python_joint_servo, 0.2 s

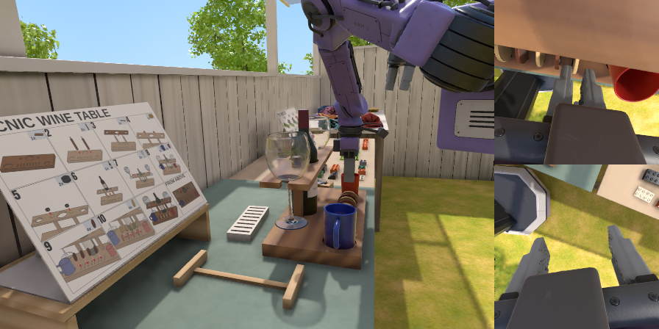R joints 153 74 46 117 -30 -106 12, 430 -297 1125, 10 19 -98, 87 -50 -1, 70. L joints 120 -2 43 100 -44 -51 117, 420 -12 874, 0 0 -100, 48 -88 0, 14. Torso joints 771. Base. Camera -105 809 1153, 75 -62 -24, -64 -76 -5
right.servo_j([2.670, 1.287, 0.800, 2.044, -0.531, -1.851, 0.218])
right.gripper.move(0.070)
left.servo_j([2.097, -0.035, 0.753, 1.751, -0.761, -0.890, 2.041])
left.gripper.move(0.014)
torso.move(0.771)
base.move(0.000, 0.000, 0.000)

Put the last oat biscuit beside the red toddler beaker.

right.servo_j([2.671, 1.287, 0.800, 2.043, -0.530, -1.852, 0.218])
left.servo_j([2.230, 0.044, 0.853, 1.814, -0.634, -1.040, 2.058])
